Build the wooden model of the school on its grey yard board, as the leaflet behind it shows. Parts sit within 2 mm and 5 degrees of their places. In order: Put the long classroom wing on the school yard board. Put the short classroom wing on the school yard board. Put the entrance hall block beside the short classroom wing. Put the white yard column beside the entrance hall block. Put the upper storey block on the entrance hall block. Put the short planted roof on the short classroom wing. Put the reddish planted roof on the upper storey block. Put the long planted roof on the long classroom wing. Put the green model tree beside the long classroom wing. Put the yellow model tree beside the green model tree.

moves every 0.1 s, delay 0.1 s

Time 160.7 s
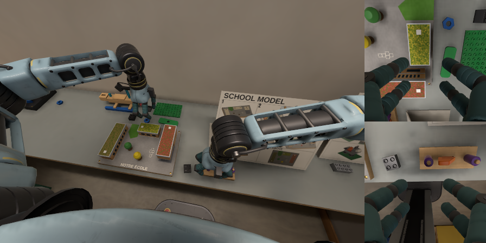C554 R527613282500600500599500483045t518470631i519531631m481530631r481469631e601541279 L466603338501600500518500598042t519529631i519471631m481471631r481529631e401544296

hold
L500500498
hold
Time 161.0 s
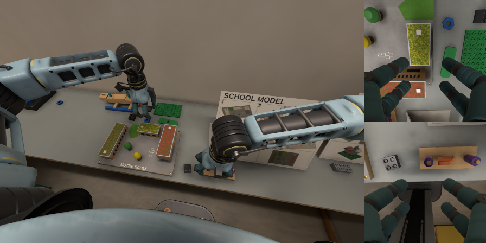C554 R527613282500600500599500483045t518470631i519531631m481530631r481469631e602541279 L465603338501600500518500598042t519529631i519471631m481471631r481529631e401544296

hold
hold
hold
hold
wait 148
done
